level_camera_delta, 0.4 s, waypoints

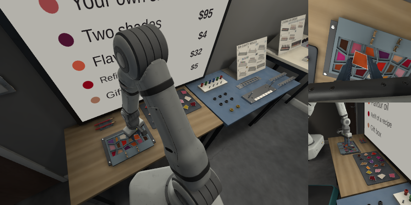R -109 713 376, 1 100 1, -64 1 -77, 36. Base. Camera 774, 0 74 67, 100 0 0

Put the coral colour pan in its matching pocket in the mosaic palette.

R481519476499487501464 B500500500
